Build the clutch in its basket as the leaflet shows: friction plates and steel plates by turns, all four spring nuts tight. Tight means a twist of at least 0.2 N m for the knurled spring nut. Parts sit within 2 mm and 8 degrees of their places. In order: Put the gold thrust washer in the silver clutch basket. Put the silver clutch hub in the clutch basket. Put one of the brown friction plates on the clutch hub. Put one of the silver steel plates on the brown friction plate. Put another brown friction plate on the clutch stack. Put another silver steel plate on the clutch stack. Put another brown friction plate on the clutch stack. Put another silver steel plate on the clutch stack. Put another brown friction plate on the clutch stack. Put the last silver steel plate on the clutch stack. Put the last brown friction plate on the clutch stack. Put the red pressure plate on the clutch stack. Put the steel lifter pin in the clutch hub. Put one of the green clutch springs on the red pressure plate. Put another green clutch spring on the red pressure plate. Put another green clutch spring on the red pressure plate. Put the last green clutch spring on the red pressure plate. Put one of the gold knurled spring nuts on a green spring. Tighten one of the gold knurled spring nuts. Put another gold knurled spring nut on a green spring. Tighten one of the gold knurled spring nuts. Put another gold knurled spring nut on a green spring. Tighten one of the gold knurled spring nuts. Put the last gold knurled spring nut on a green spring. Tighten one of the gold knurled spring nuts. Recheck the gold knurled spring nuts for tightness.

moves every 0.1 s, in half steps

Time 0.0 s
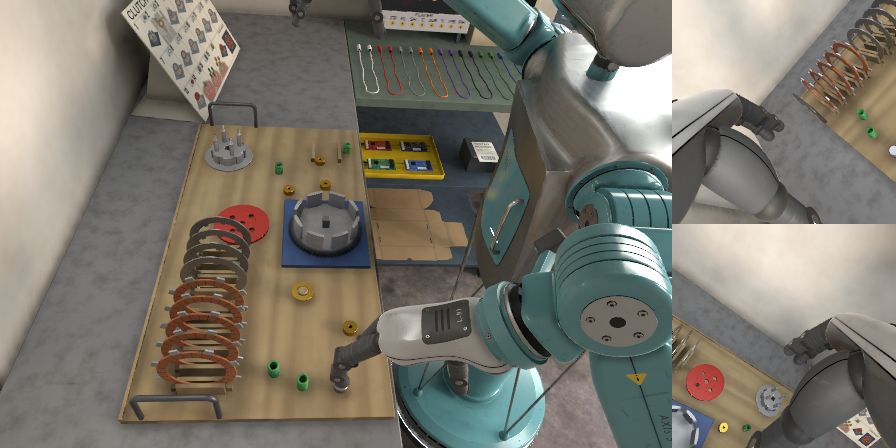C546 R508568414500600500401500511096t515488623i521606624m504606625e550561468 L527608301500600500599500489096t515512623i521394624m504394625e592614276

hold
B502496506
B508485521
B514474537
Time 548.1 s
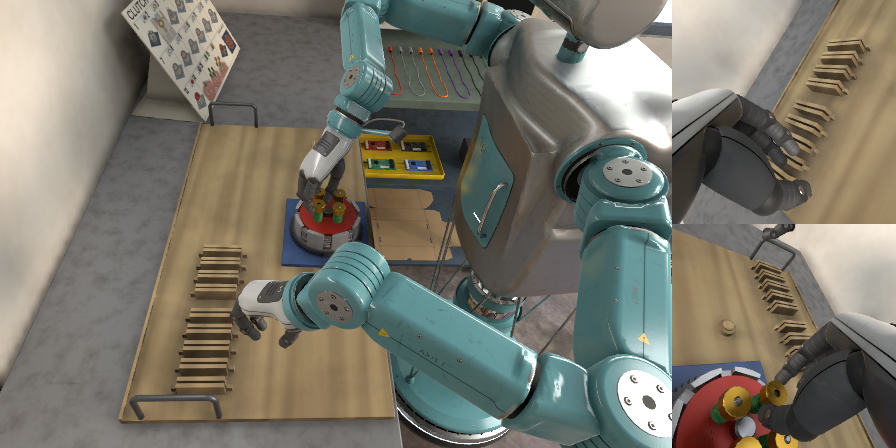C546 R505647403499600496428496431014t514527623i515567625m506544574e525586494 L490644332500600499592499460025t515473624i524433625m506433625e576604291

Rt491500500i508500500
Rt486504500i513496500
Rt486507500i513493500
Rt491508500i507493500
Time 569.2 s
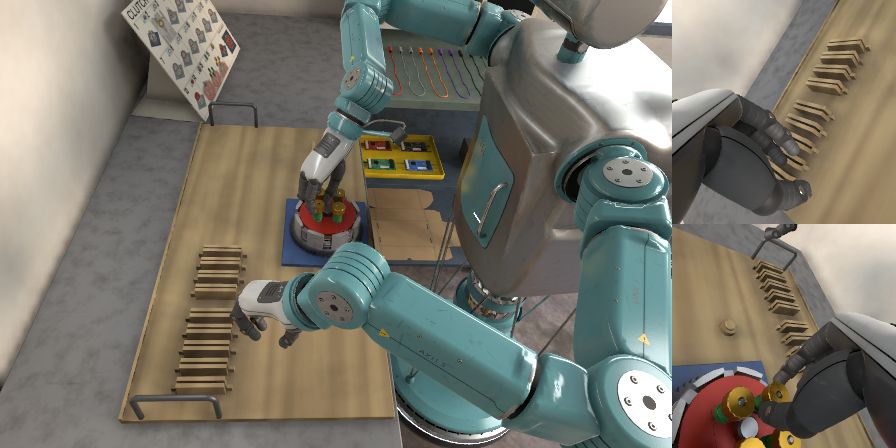C546 R505647403498600497428497430009t515529624i516564626m506544574e525586494 L490644332500600499592499460025t515473624i524433625m506433625e576604291

Rt499495500i499505500
Rt497495500i500505500
Rt493498500i506502500
Rt488502500i512498500
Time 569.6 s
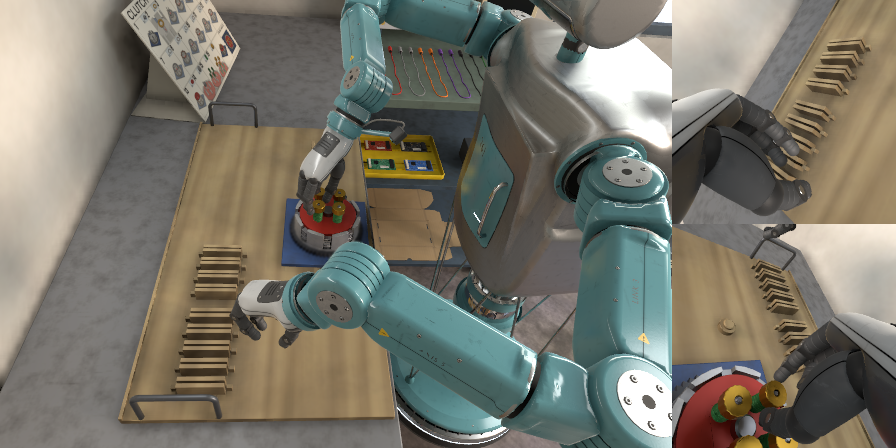C546 R505647403498600497428497430016t510525624i519568626m506544574e525586494 L490644332500600499592499460025t515473624i524433625m506433625e576604291

Rt486507500i514494500
Rt489508500i509492500
Rt494508499i503492499
Rt499510499i497492499
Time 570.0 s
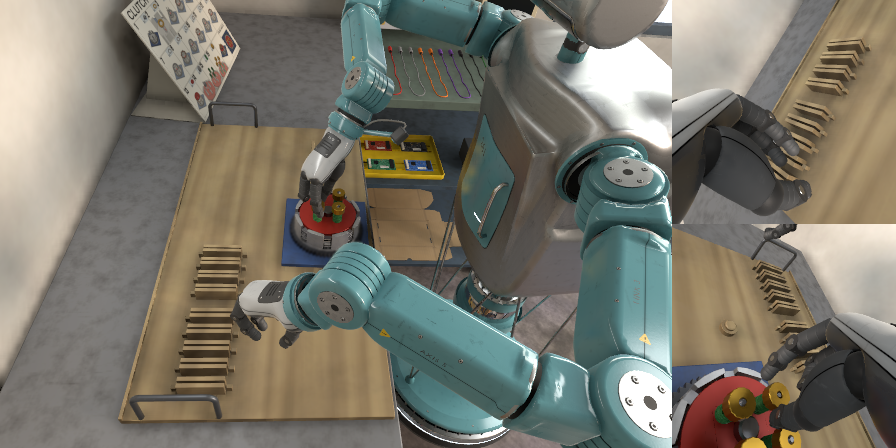C546 R506647403498600497428497430005t503531625i530560626m506544574e525586494 L490644332500600499592499460025t515473624i524433625m506433625e576604291

Rt502510498i495492498
Rt503507499i496496499
hold
Rt504504499i496498499
Rt505504498i495498499
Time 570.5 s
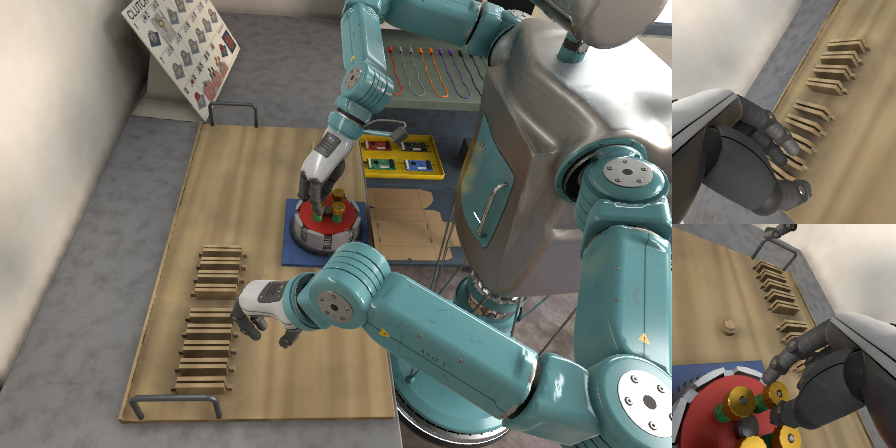C546 R506647403498600497428497430003t504533625i527558626m506544574e525586494 L490644332500600499592499460025t515473624i524433625m506433625e576604291

Rt507504498i494499499
Rt508504498i494498499
Rt508505498i494497498
Rt507505498i495496498
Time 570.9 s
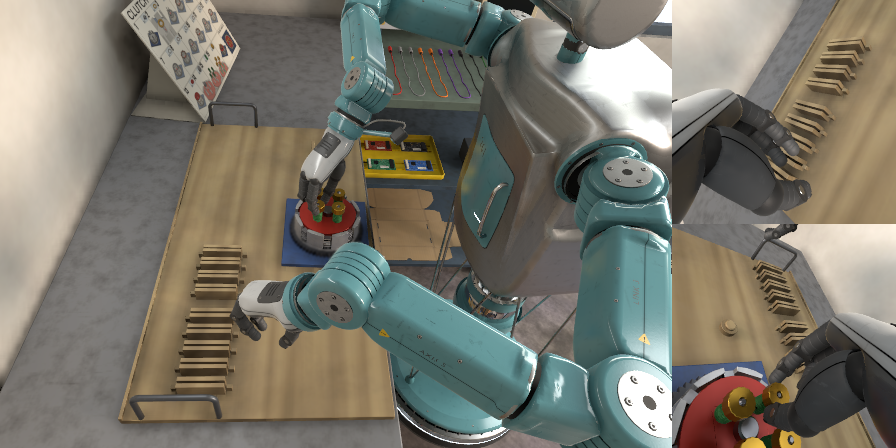C546 R505647403498600497428497430008t511530624i520563626m506544574e525586494 L490644332500600499592499460025t515473624i524433625m506433625e576604291

Rt505506498i496495498
Rt501499500i497501500
Rt500496500i499504500
Rt499495500i500505500
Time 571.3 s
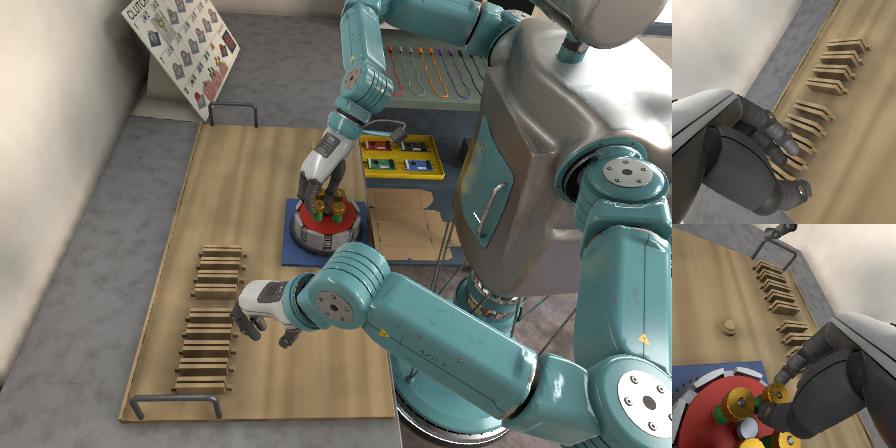C546 R505647403498600497428496430012t515528624i515566626m506544574e525586494 L490644332500600499592499460025t515473624i524433625m506433625e576604291

Rt496497500i504503500
Rt490501500i509500500
Rt486505500i513495500
Rt486508500i512493500
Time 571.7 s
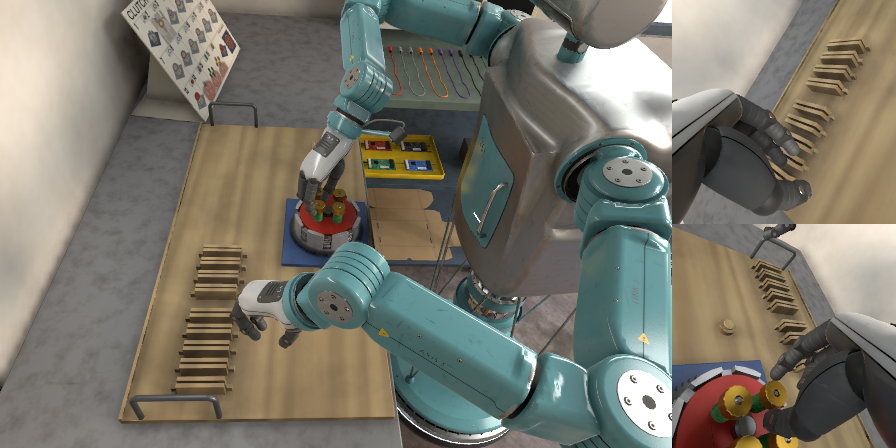C546 R505647403498600497428497430013t506527624i525567626m506544574e525586494 L490644332500600499592499460025t515473624i524433625m506433625e576604291

Rt492508499i506493500
R497502503t497509498i499493499
Rt501510498i495492499
Rt503507499
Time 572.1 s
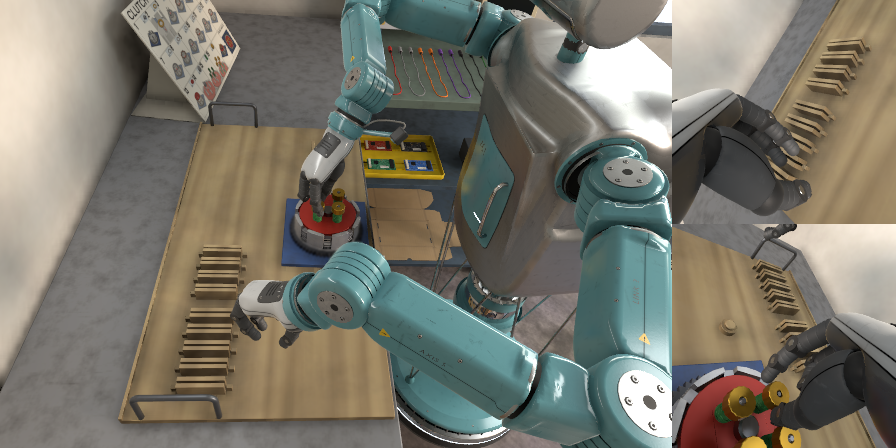C546 R506647403498600497428497430003t503533625i529559625m506544574e525586494 L490644332500600499592499460025t515473624i524433625m506433625e576604291

Rt503506499
Rt504505499i497497499
Rt505504498i496498498
Rt506504498i495499498
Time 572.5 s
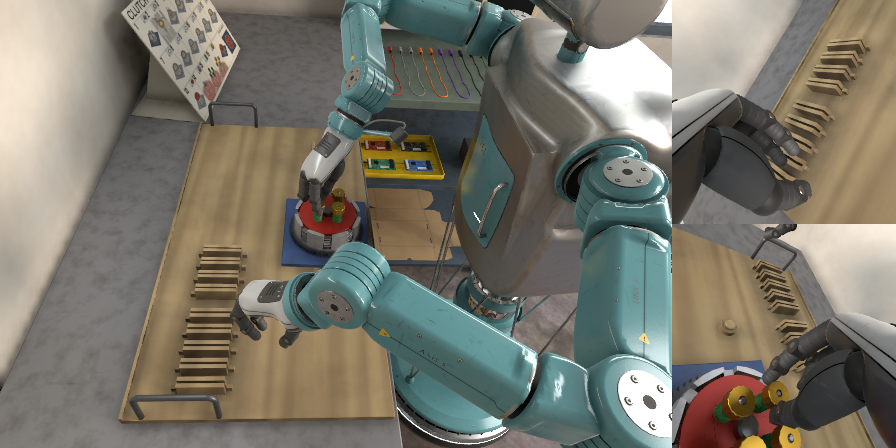C546 R505647403498600497428497430003t504533625i526559626m506544574e525586494 L490644332500600499592499460025t515473624i524433625m506433625e576604291

Rt507504498i494499498
Rt508504498i494498499
Rt508505498i494497499
Rt507506498i495495499
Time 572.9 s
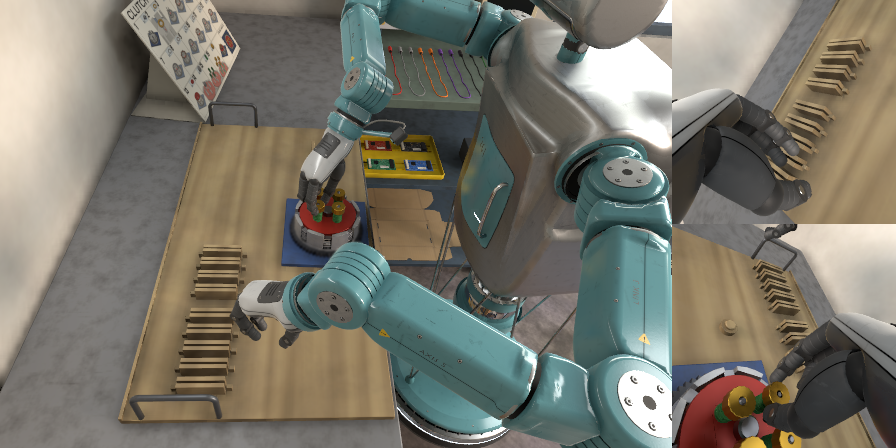C546 R505647403498600497428497430009t511530624i519563626m506544574e525587494 L490644332500600499592499460025t515473624i524433625m506433625e576604291

Rt503500500i496501500
Rt501497500i498503500
Rt500495500i499505500
Rt498496500i502503500
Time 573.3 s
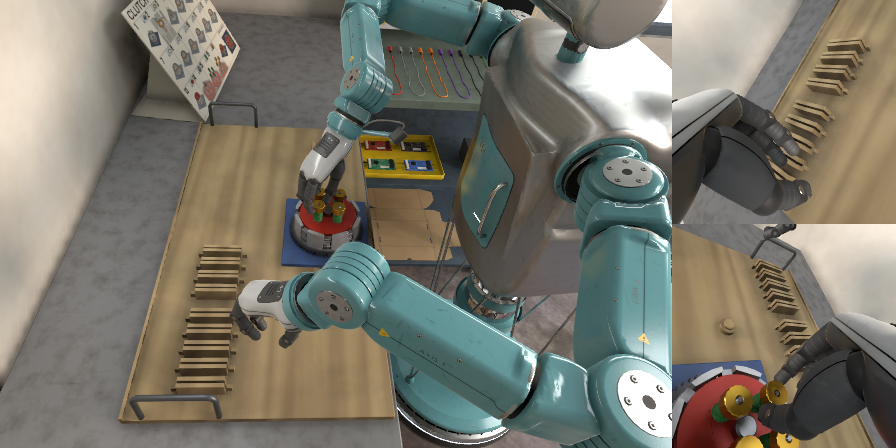C546 R505647403498600497428496430013t514527624i515567626m506544574e525586494 L490644332500600499592499460025t515473624i524433625m506433625e576604291

Rt492499500i507501500
Rt487504500i512497500
Rt486507500i513493500
Rt490508499i508492499
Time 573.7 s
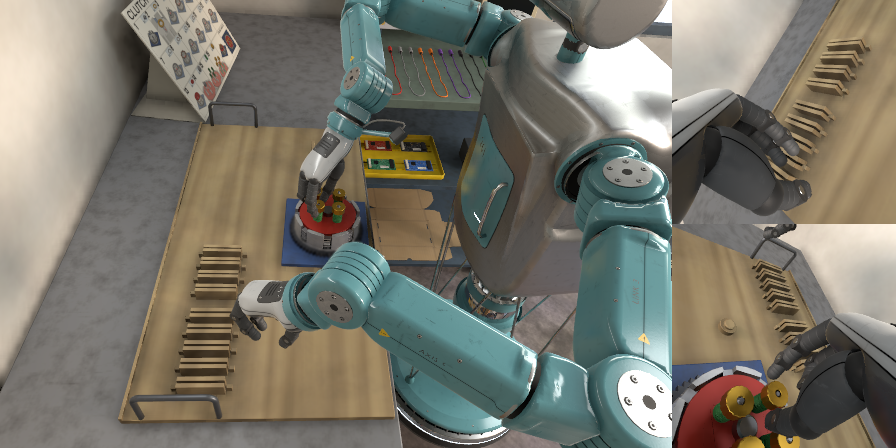C546 R505647403498600497428497430012t505528625i527565626m506544574e525586494 L490644332500600499592499460025t515473624i524433625m506433625e576604291

Rt495508499i502493499
Rt500510498i497493499
Rt502509499i495493499
Rt503506499i496496499
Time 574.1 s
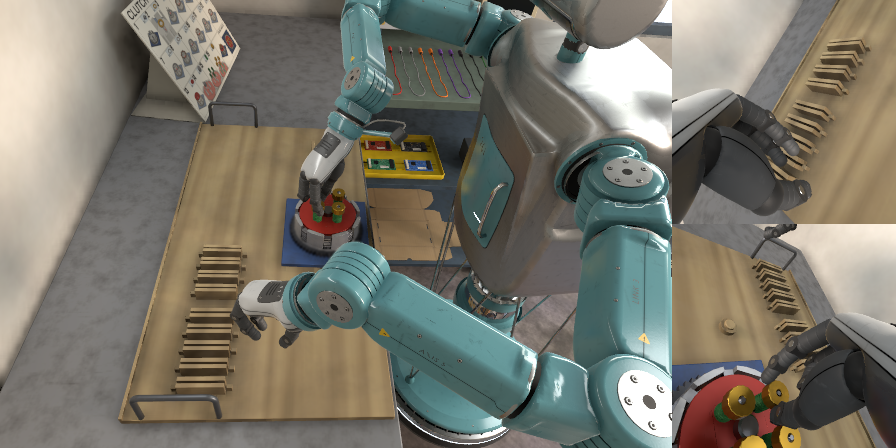C546 R505647403498600497428497431002t503533625i528557625m506544574e525586494 L490644332500600499592499460025t515473624i524433625m506433625e576604291

Rt503505499
Rt504504499i496498499
Rt506504498i496498499
Rt507504498i494499499
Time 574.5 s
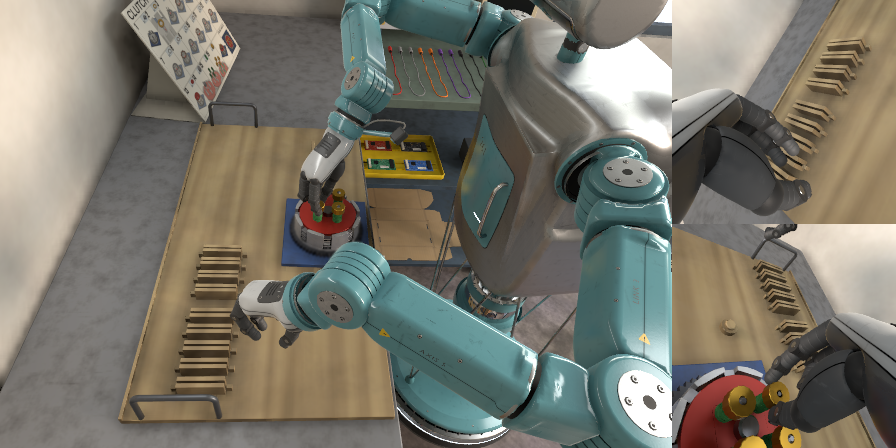C546 R506647403498600497428497430005t506532624i524560626m506544574e525586494 L490644332500600499592499460025t515473624i524433625m506433625e576604291

Rt508504498i494498498
Rt508504498i494497498
Rt507505498i495496498
Rt505506498i496495499
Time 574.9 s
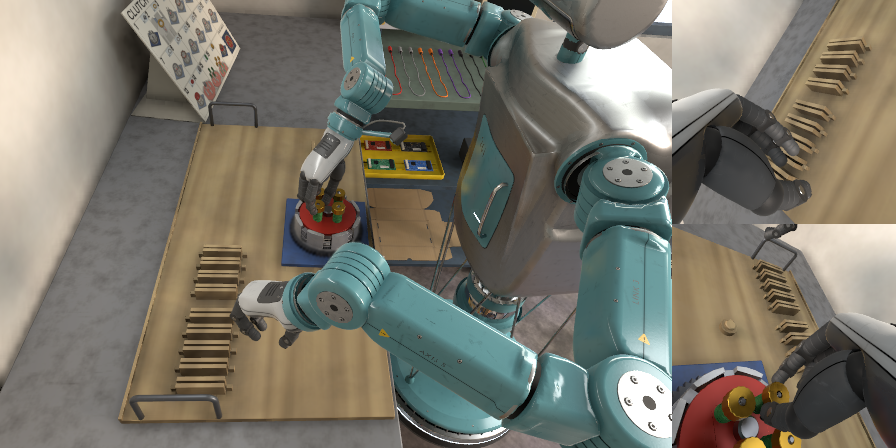C546 R505647403498600497428497430009t514529624i517564626m506544574e525587494 L490644332500600499592499460025t515473624i524433625m506433625e576604291

Rt501499500i497502500
Rt500495500i499505500
Rt498495500
Rt494497500i505502500
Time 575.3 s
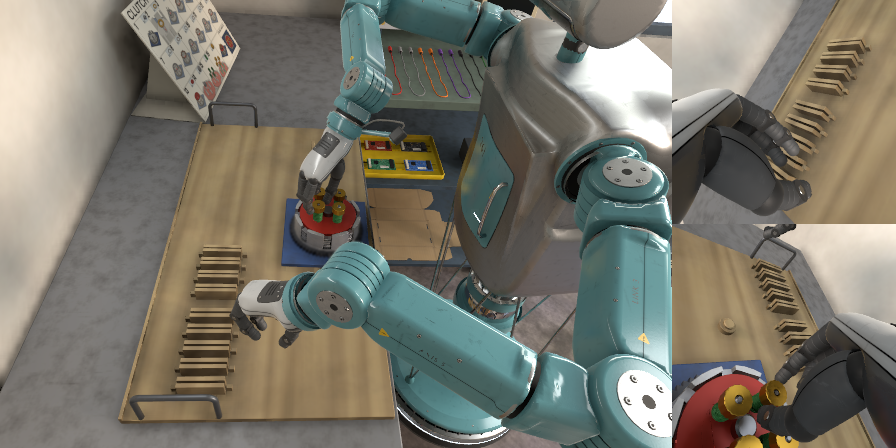C546 R505647403498600497428497430016t514525624i516568626m506544574e525586494 L490644332500600499591499460025t515473624i524433625m506433625e576604291

Rt488502500i510499500
Rt486506500i514494500
Rt488508500i511493500
Rt493508499i505493500
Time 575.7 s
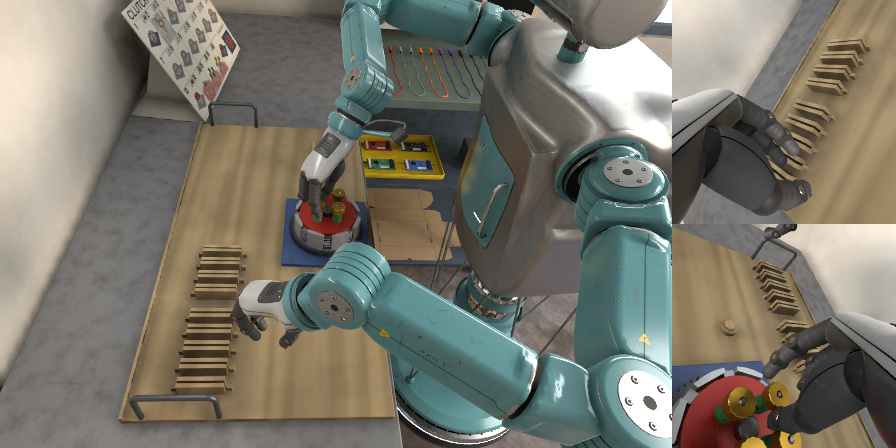C546 R506647403498600497428497430009t503529625i531562626m506544574e525586494 L490644332500600499592499460025t515473624i524433625m506433625e576604291

Rt498509498i498493499
Rt501510498i495492499
Rt503507499
Ri497497499
Rt504505499i497498499
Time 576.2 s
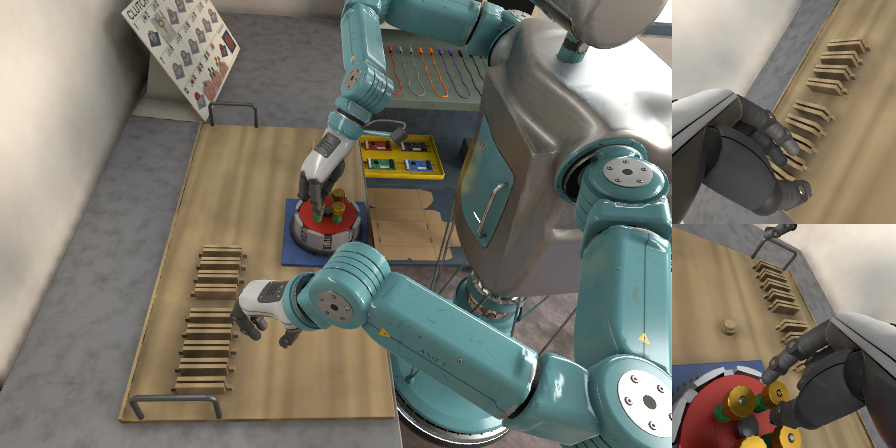C546 R505647403498600497428497430003t504533625i527558626m506544574e525586494 L490644332500600499592499460025t515473624i524433625m506433625e576604291

Rt505505498i496498498
Rt506504498i494498498
Rt508504498i494498498
Rt508504498i493497499
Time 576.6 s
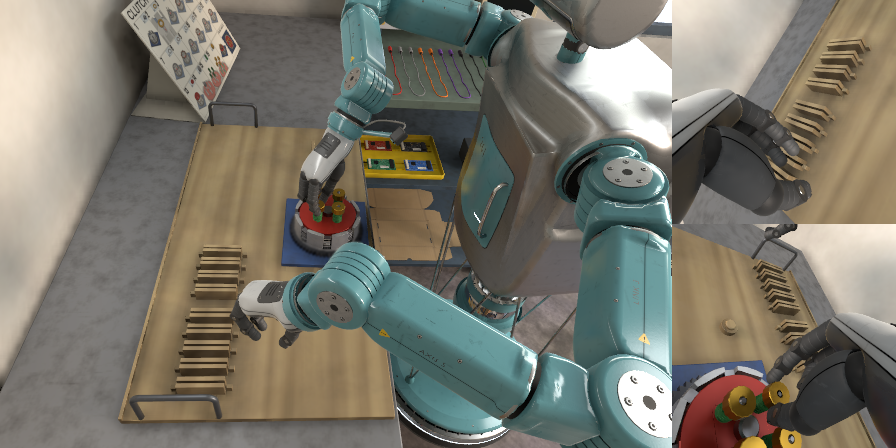C546 R505647403498600497428497430006t506531624i523561626m506544574e525587494 L490644332500600499592499460025t515473624i524433625m506433625e576604291

Rt508505498i494496499
Rt506506498
Rt502499500i497501500
Rt500497500i499503500
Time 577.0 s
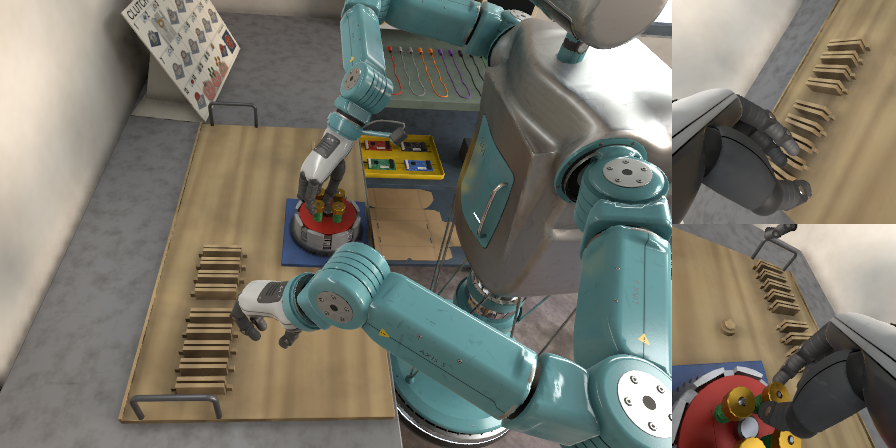C546 R505647403498600497428497430010t515529624i516564626m506544574e525587494 L490644332500600499592499460025t515473624i524433625m506433625e576604291

Rt499495500i499505500
Rt496496500i502503500
Rt491500500i508500500
Rt486504500i513496500
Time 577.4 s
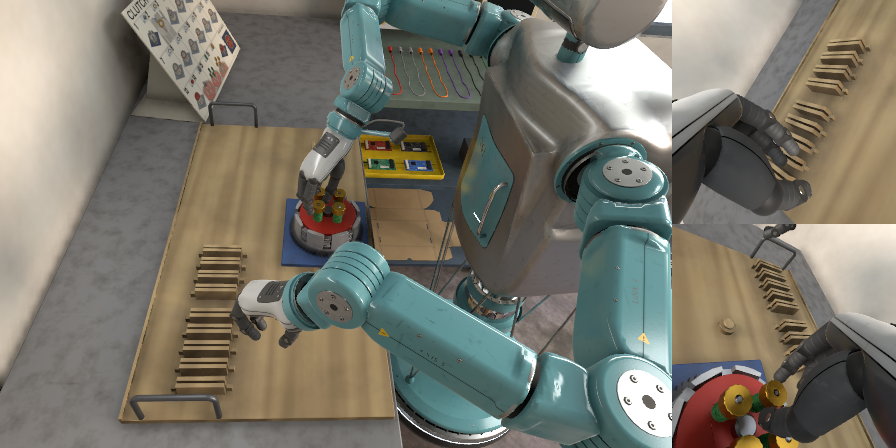C546 R505647403498600497428497430016t511525624i519568626m506544574e525586494 L490644332500600499592499460025t515473624i524433625m506433625e576604291

Rt486508500i513493500
Rt491508499i507493499
Rt496509499i500493499
Rt500510498i496492499
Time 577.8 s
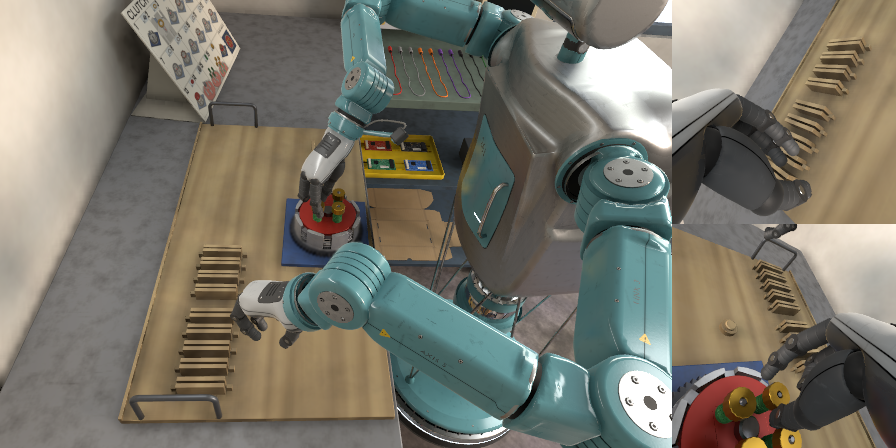C546 R506647403498600497428497430005t502532625i530560626m506544574e525586494 L490644332500600499592499460025t515473624i524433625m506433625e576604291

Rt502509498i495493499
Rt503506499i497496499
Ri497497499
Rt505504499i497498499
